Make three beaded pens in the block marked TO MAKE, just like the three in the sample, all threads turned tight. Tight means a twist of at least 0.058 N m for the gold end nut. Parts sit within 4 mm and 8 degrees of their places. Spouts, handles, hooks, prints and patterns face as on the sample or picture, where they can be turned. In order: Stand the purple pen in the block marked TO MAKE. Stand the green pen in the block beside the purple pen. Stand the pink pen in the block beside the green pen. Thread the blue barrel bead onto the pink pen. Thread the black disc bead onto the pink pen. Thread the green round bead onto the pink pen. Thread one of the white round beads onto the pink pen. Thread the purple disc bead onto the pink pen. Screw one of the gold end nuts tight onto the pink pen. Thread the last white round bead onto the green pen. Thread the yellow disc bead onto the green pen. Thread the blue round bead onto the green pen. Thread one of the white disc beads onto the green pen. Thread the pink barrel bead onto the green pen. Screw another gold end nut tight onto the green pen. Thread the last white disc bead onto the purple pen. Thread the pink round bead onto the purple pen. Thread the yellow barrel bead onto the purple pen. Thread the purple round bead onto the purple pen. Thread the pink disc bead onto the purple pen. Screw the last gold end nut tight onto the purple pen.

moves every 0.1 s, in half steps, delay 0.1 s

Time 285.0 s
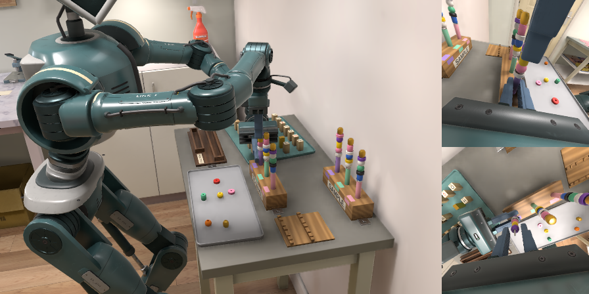C527 R517631522499600500492500400024e492578453 L521647521502534406400501498011e474603626

R454536474
R453556458
R455568451
R458572447
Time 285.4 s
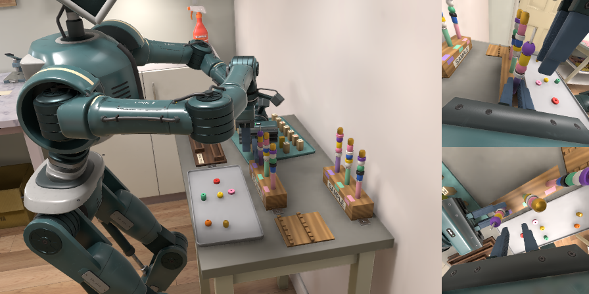C527 R508639516499600500492500400027e491581445 L521647521502534406400501498011e474603626

R458572448
R465560457
R471548466e487514464
R482532476e490510478
